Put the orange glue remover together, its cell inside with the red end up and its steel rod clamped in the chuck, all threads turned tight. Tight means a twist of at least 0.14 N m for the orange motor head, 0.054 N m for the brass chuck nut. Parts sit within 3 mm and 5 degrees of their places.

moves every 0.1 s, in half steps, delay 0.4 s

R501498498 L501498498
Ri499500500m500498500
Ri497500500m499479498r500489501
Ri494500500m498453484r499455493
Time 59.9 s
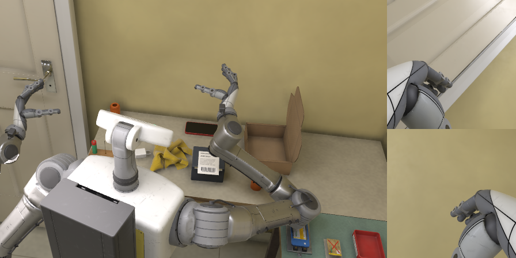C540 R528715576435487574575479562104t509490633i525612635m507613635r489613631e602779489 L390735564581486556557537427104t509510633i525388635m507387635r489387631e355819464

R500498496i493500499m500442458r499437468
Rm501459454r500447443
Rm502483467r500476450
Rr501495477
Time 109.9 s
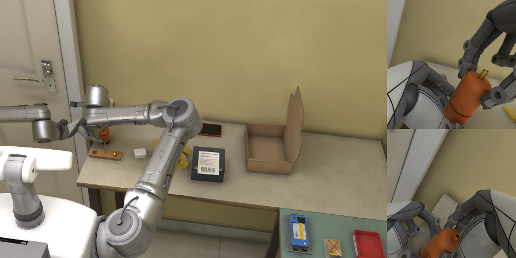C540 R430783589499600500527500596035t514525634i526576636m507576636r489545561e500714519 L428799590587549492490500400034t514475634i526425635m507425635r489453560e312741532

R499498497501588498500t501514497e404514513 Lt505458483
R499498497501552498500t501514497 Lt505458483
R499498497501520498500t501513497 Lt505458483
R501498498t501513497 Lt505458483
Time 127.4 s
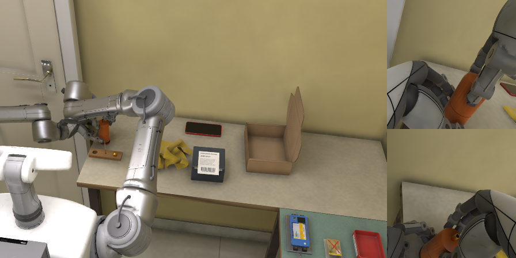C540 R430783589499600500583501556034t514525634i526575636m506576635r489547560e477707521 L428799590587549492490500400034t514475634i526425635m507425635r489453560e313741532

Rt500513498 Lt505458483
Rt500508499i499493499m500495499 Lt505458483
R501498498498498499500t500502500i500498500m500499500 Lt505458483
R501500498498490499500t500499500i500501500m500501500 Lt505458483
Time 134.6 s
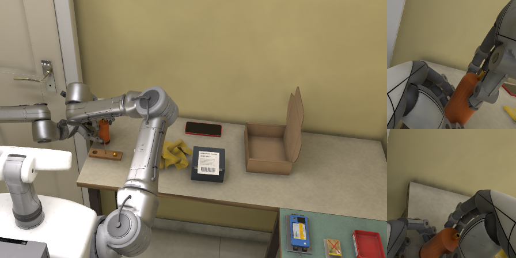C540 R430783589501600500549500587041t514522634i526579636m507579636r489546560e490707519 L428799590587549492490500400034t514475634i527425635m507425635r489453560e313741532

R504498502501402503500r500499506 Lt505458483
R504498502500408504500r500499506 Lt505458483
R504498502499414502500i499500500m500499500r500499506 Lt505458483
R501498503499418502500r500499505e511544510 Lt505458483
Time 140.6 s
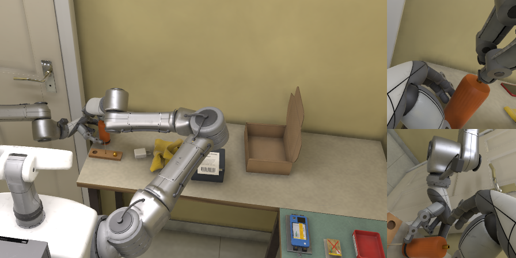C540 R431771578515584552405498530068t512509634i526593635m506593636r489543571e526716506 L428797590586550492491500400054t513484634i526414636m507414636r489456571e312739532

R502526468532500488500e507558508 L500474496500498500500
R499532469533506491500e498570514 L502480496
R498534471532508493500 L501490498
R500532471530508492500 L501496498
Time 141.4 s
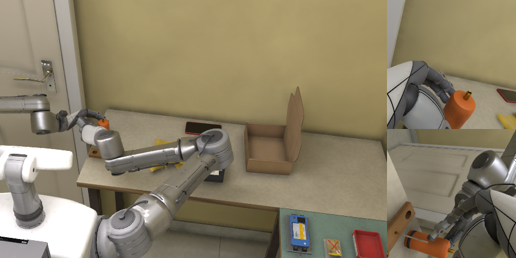C540 R431780566523550583403500526068t512509634i526593635m506593636r489543571e530739508 L428789590586551493492499400054t513484634i526414636m507414636r489456571e313731531

R501506494505502498500
hold
hold
hold
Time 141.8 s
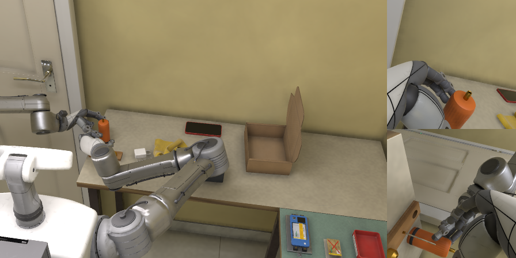C540 R431783563527540588404500530068t512509634i526593635m506593636r489543571e527746510 L428789590586551492492499400054t513484634i526414636m507414636r489456571e313731531

hold
hold
R500498500
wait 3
Ri500501500m500499499
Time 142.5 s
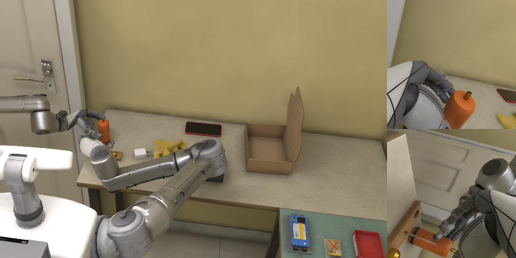C540 R431783563527539588404500530068t512509634i526593635m506593636r489543571e527747510 L428789590586550492492499400054t513484634i526414636m507414636r489456571e313731531

Rt499496500i498506501m499487496
Rt498489501i494513501m499467480
Rt497484500i493514500m500461461
Rt498486498i493512497m501471457
Ri496506498m501487470
hold
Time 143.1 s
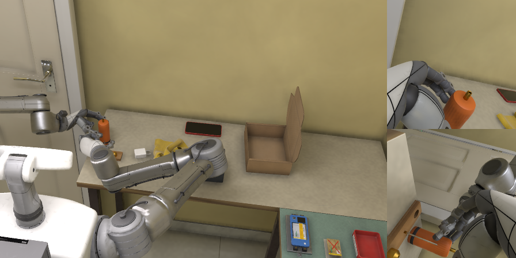C540 R431783563527539588404500530068t511504635i523600637m506577629r489543571e527747510 L428789590586550492492499400054t513484634i526414636m507414636r489456571e313731531

Rm500498493
Rm500500495
Rt501506501i500497501 Lt500497501i500504500m500504500
R501502498503500499500t502510501i500494501 L502498496502502501500t501493501i500508500m500508500
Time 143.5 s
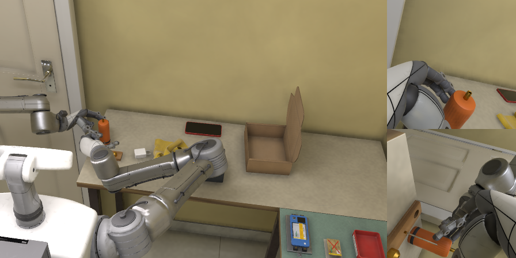C540 R431783563527539588404500530073t509491633i517612634m506547586r489543571e527747510 L428789590586550492492499400054t513484634i526414636m507414636r489456571e313731531

R500506500505500498500t502512501i500491501 Lt502490500i500510499m500510499
R500510500507500499500t502511500i500490500 Lt502489500m500511500
R500510500508500497500t502511497i500490500 Lt501495500i500501500m500505500
R500512500508500497500t503510494i500490497 Lt500496499i499502500m500501499
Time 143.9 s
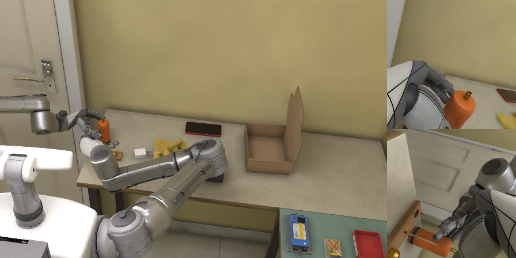C540 R431783563527539588404500530069t509494633i516610635m506547580r489543571e527747510 L428789590586551492492499400050t513483634i526416636m507416636r489456571e313731531

R502514501508500497500t503510490i500490493 L502500496t501488497i499507499m500504498r500500498
R502516501508500497500t503510491i500490490 Lt502480494i499511497m499509496r500500497
R502516501510500498500t502510494i500490491 Lt502479494i499511497m499510496r500500497
R500516500511500496500t501508498i500490495 L501498498t502478494i499512497m499511496r500500497
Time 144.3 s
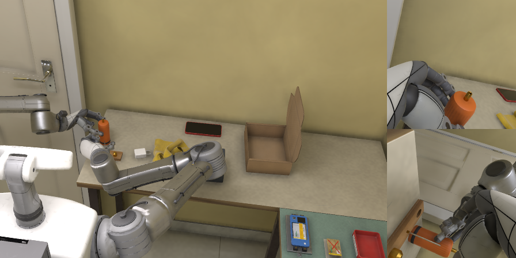C540 R431785564528534590404500530047t512509632i517597636m506547580r489543571e527750510 L428789590586551492491500400038t514477635i526422636m507423636r489456571e313730531

R501514503511500496500t501505499i501490498e497514501 Lt502478494m500511497r500500497
R502512505508500497500i501490500e497508501 Lt502478495r500500497
R505508509505500498500t500502500i501490500 Lt502478495r500499497
R506506511t501503500i501495500 Lt501478494m500510497r500499497
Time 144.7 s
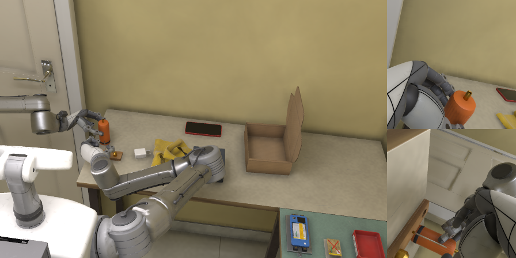C540 R432789564529527592405500530025t515523622i517581624m506547580r489543571e526756510 L429789590586551492491500400035t514475634i526424635m506424635r489456567e313730531

R505504513t501506500i501494499 Lt502478494r500499497
R505502513t501508500i500495500 Lt501478494
R504502511t500499500i500499500 Lt501478494r500499498
R503500508t500503499i500495498m500500499r500500499 Lt501478494
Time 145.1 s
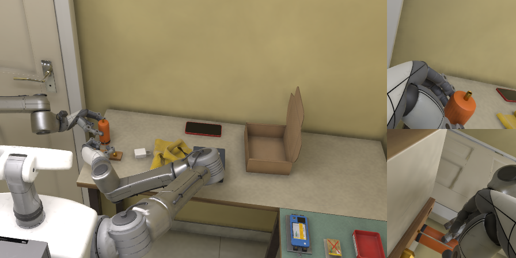C540 R432791567529522593405501530016t516526622i518570624m506547580r489543571e526757510 L428789590586551492491500400035t514475634i526424635m507424635r489456563e313730531

R502500505t500501500i500498500m500500501r500501500 Lt501478494r500498499
R502498505t501504500m500500501r500500501 Lt501478494
Rt501504501r500500501 Lt501478494
Rt500501500 Lt501478494
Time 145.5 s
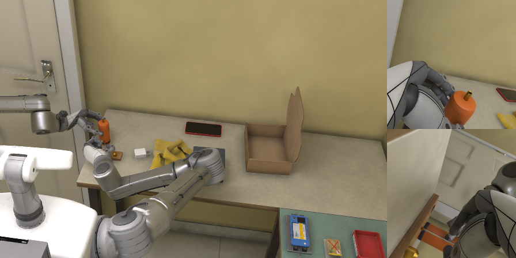C540 R433792569529523593405501530011t516530622i518567624m506547580r489543571e526757510 L429789590586551492491500400035t514475634i526424635m507424635r489455561e313730531

R501498498t500505499i501493497m500501499r500500498 Lt501478494
Rt500501500i500499500m500501500r500500499 Lt501478494
Rt500503500i500497499 Lt501478494
Ri500499501m500500501r500500501 Lt501478494
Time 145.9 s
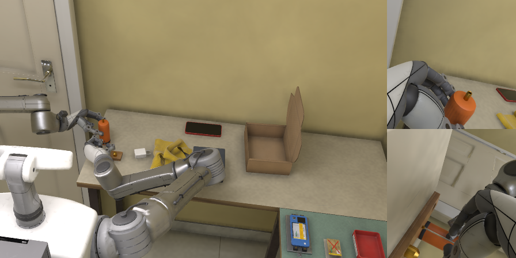C540 R433792570529523593405501530005t517535622i518566624m507547580r489543572e526757509 L429789590586551492491500400035t514475634i526424635m507424635r489453560e313730531

Rt501504500i501496500 Lt501478494
Rt501504500i501496500 Lt501478494
Rt500504500i500495500 Lt501478494
Rt501504500i500495500 Lt501478494
Rt501504500 Lt501478494
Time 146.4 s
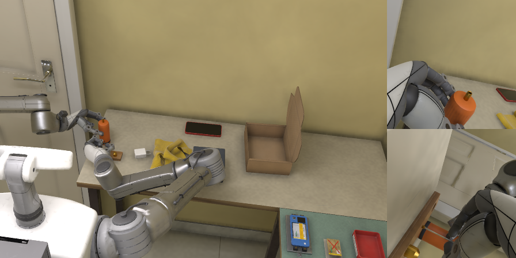C540 R433792570529523593404501530001t518538622i519562624m507547580r489543571e526757509 L429789590586551492491500400035t514475634i526424635m507424635r489453560e313730531

Rt500504501 Lt501478494
Rt500501500i500497499 Lt501478494
Rt500504498i501495497m500500498r500500498 Lt501478494
Rm500500496r500500497 Lt501478494
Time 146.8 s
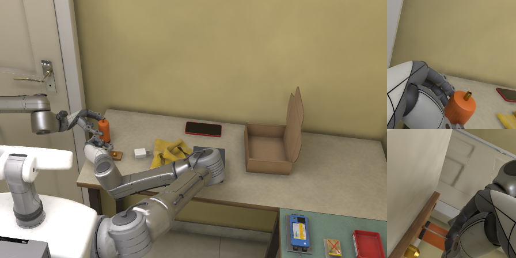C540 R433792570529523593404501530000t518543622i519557624m507547580r489543571e526757509 L429789590586551492491500400035t514475634i526424635m507424635r489453560e313730531

Rt501506498i501495498r500500497 Lt501478494
Rm500500497r500500497 Lt501478494
Rm500500497r500500497 Lt501478494
Rm500500497 Lt501478494
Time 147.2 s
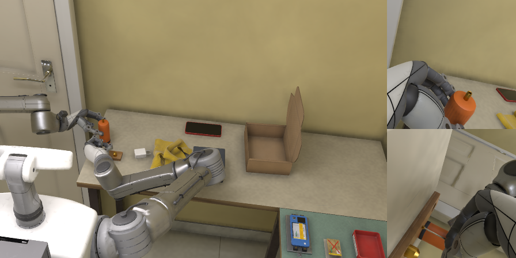C540 R433792570529523593404501530000t519544623i520555623m507547580r489543571e526757509 L429789590586551492491500400035t514475634i526424635m507424635r489453560e313730531

R500496496r500501498 Lt501478494i498511498
R500490496 Lt501478494
R500484496 Lt501478494
R499476497 Lt501478494
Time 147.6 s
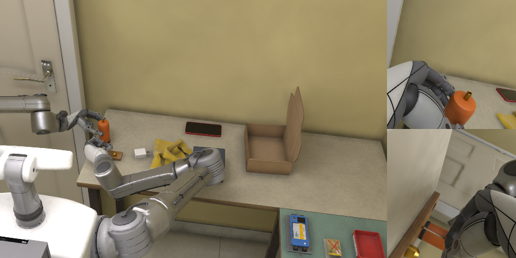C540 R433792570529523593404501530000t519544623i520555624m507547575r489544566e526757509 L429789590586551492491500400035t514475634i526424635m507424635r489453560e313730531

R501466498e501474503 Lt501478494
R501450498502500501500e504464502 Lt501478494
R502436496502498501500t501507496i501495497m500501498r500501499e510452498 Lt501478494
R500422496503494499500t501508496i501494497m500501497r500501498e514442493 Lt501478494
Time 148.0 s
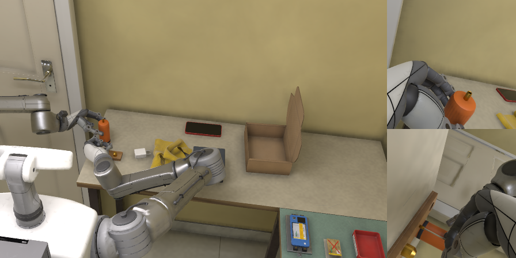C540 R433790570529523593404501530000t519544623i520555624m507547573r489545565e526755510 L429789590586551492491500400035t514475634i526424635m507424635r489453560e313730531

R502408496503490499500e522432486 Lt501478494
R499404511504488500500i501493496m500500497r500501497e521430483 Lt501478494
R497410530504488500500 Lt501478494
R492434551503492499500 Lt501478494
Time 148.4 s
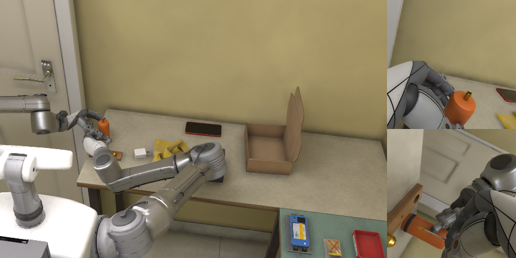C540 R433781570528522593404500529000t519544623i520555624m507547573r489545565e527749510 L429789590586551492491500400035t514475634i526424635m507424635r489453560e313730531

R486466568 Lt501478494
R484490572 Lt501478494
R488504560 Lt501478494
R493510539e483512512 Lt501478494
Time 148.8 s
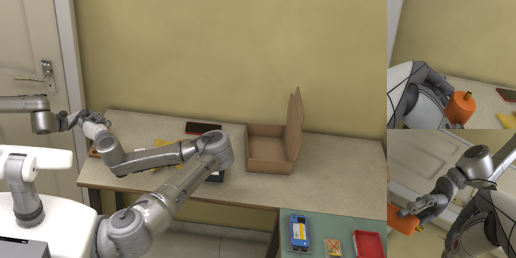C540 R433762573521519596402500522000t519544623i520555624m507548569r489546561e531735507 L429789589586551492491500400035t514475634i526424635m507424635r489453560e313730531

R497516516 Lt501478494
R498514504 Lt501478494
Lt501478494
R501502498 Lt501478494
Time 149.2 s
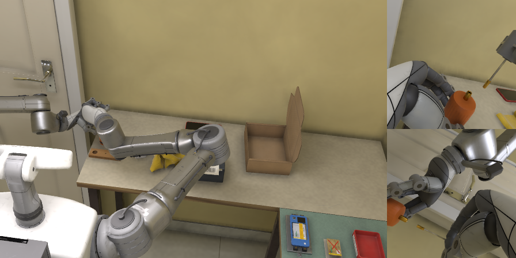C540 R430758587520519596402501520000t519544623i520555624m507548569r489546561e527733509 L429789590586551492491500400035t514475634i526424635m507424635r489453560e313730531

Lt501478494
Lt501478494
L501502498t502467489i498517495m499515495r500501500
L501508498t504458483i498522493m499520492
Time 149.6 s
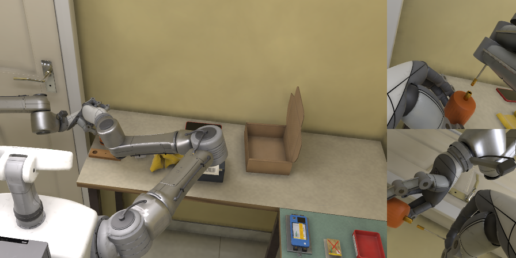C540 R429761590520519596402500520000t519544623i520555624m507548569r489546561e526735510 L429789590586551492491500400035t514475634i526424635m507424635r489453560e313730531

L499512497t504458483
L499516497500500500500t504457482i497522493m499520492
L501518498t504458483i496523493
Rt501509496i501494497m500501499r499500499 L501516498t504458483r500499500
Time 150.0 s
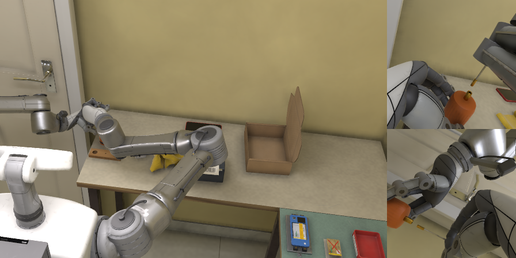C540 R429761589520519596402500520000t519544623i520555624m507548569r489546561e526735510 L429790590586551492491500400034t514475634i526424635m507425635r489454560e313731531

Lt504458483m498521492
Lt505458482
Lt505458482
Lt505458482
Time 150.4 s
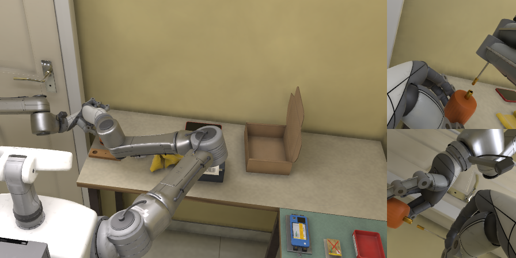C540 R429761589520519596402500520000t519544623i520555624m507549568r489546561e526735510 L429790589586550492491500400034t515474634i526424635m508424635r489453560e313732531

Lt505458482
Lt505458483
Lt505458483
Lt505458482
Lt505458482
R501500498499498502500 Lt505458482
R502504496498498504500 Lt505458482
R504506495497500505500 Lt505458483
R504506495496500505500 Lt505458483
R503506497497500503500 Lt505458483
Lt505458482
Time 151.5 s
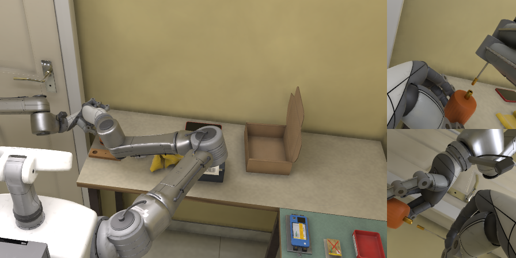C540 R429761589519519596402500520000t519544623i520555624m507549568r488546560e526735510 L429790589586550492490501400034t515474634i526424635m507425635r489453560e313732531

R500504500 Lt505458482
R500504500 Lt505458482
R501506498 Lt505458483
R503506499 Lt505458483
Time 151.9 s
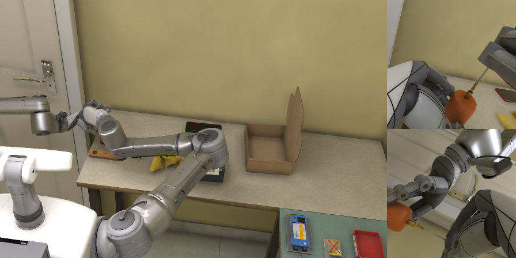C540 R430762588519522596402498520000t519544623i520555624m507549568r488546560e527737510 L429790589586550492490501400034t515474634i526424635m507425635r489453560e313732531

R500506500 Lt505458483
R500506500 Lt505458482
R500508500 Lt505458482
R503508499t502510495i501495498 Lt505458483
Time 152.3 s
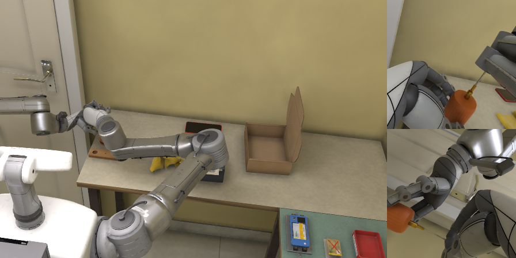C540 R430763588519522596402498520000t519544623i520555624m507549568r488546560e527738510 L429790589586550492490501400034t515474634i526424635m507425635r489453560e313732531

Lt505458483
R501502498 Lt505458482
R500502500 Lt505458482
Lt505458483
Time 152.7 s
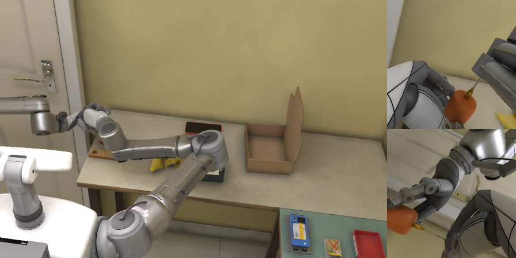C540 R430765589519522596402498520000t519544623i520555624m507549568r488546560e527739510 L429790589586550492490501400034t515474634i526424635m507425635r489453560e313732531

Lt505458483
Lt505458482
Lt505458482
Rt501505498i500497499 Lt505458482
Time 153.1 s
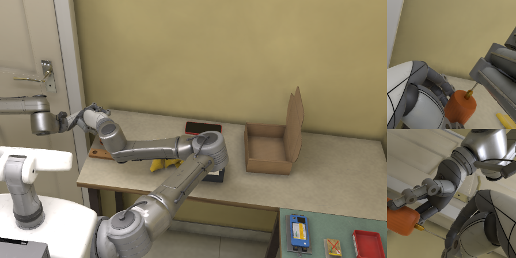C540 R430766588519522596402498520000t519544623i520555624m507549568r488546560e527740510 L429790589586550492490501400034t515474634i526424635m507425635r489453560e313732531

Rt500499500i500499500 Lt505458483
R501496498i500501500 Lt505458483
Lt505458483
R499496493t500499500i500502500 Lt505458482
R497498479t499496500i499505500m500498504r500498505 Lt505458482
R495498463499500502500t499493500i499508500m500499504r501499506 Lt505458482
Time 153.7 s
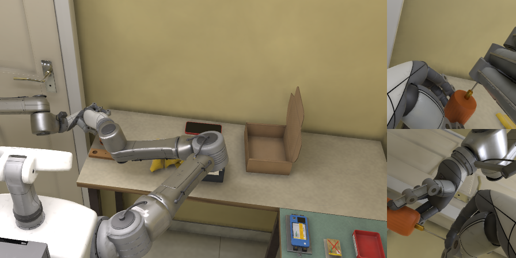C540 R430766588519522596402498520000t518543623i520554624m507549568r488546560e527740510 L429790589586550492490501400034t515474634i526424635m507425635r489453560e313732531

R497498450496500500500t499491499i499511500m500499508r500500507e502488496 Lt505458483
R499500453487498500500t498490499i498511500m500500504r500499506e508472493 Lt505458483
R508500468475496502500t498490500i498510500 Lt505458482
R516504483467496505500t499494500m500500505r501499503 Lt505458482
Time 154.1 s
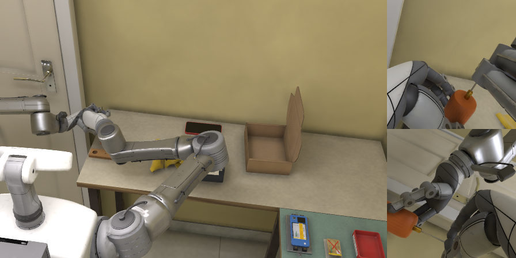C540 R429765584518522596402497520000t518539623i519560624m507547571r489545564e528739509 L429790589586550492490501400034t515474634i526424635m507425635r489453560e313732531

R521504488463496503500i500503500 Lt505458482
R519506487462494502500r500500501 Lt505458483
R519504487461494504500 Lt505458482
R520504490463494505500 Lt505458483
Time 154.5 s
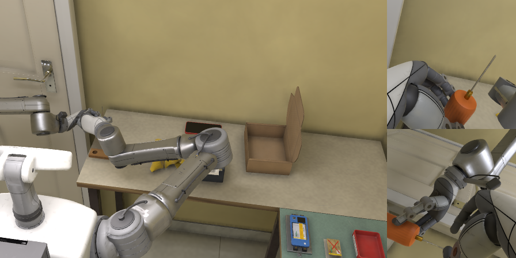C540 R430766577516537592402499518016t516528622i517573624m507547576r489544570e531732507 L429790589586550492490501400034t515474634i526424635m506425635r489453560e313732532

R520504490461494504500 Lt505458483
R520504490461494504500e495418473 Lt505458482
R518504489461494504500e482414476 Lt505458482
R520506490462494502500e471408478 Lt505458482
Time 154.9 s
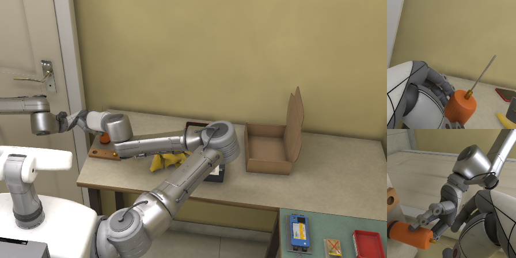C540 R434769574511560579401501513017t516528622i518574624m507547580r489544571e534720501 L429790589586550492490501400034t515474634i526424635m506425635r489453560e313732532

R519508491462494502500 Lt505458483
R520506494463498503500e439398485 Lt505458483
R517504497470500504500e450432494 Lt505458482
R512506492472498503500 Lt505458482
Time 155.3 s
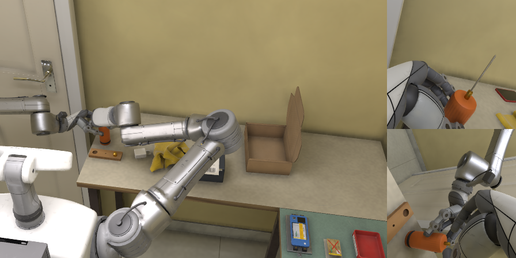C540 R438771571506580560400501508017t516528622i518574624m507547580r489544571e532704496 L429790589586550492490501400034t515474634i526424635m506425635r489453560e313732531

R510514492469496501500 Lt505458483
R510526492464496501500 Lt505458483
R508534497462498502500 Lt505458483
R504540502462500500500e487556542 Lt505458482
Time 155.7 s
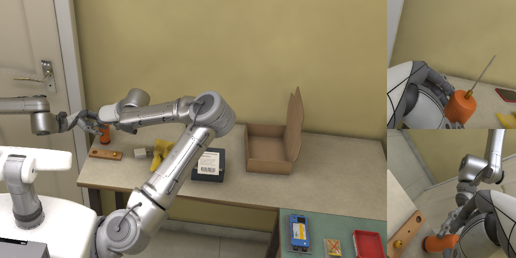C540 R441772570503590544400500506017t516528622i518574624m507547580r489544571e524690493 L429790589586550492490501400034t515474634i526424635m507424635r489453560e313732532

R499540502467500500500e482548538 Lt505458482
R499534502473500501500e482542534 Lt505458482
R501526503479500502500e486534526 Lt505458483
R501520503487500500500 Lt505458483
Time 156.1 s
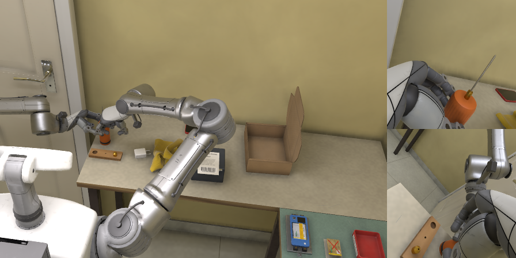C540 R443778568500598520400500504017t516528622i518574624m507547580r489544571e526701499 L429790589586550492490501400034t515474634i526424635m506425635r489453560e313732531

R500512500494500499500 Lt505458482
Lt505458482
Lt505458482
Lt505458483
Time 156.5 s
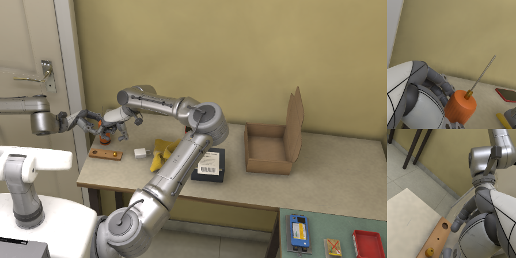C540 R443785568500600502400500504017t516528622i518574624m507547580r489544571e523709505 L429790589586550492490501400034t515474634i526424635m506425635r489453560e313732531

Lt505458483
Lt505458483
Lt505458482
R502500501 Lt505458482
Lt505458483
Lt505458483
Lt505458482
Lt505458482
R500500500i500501500 Lt505458483
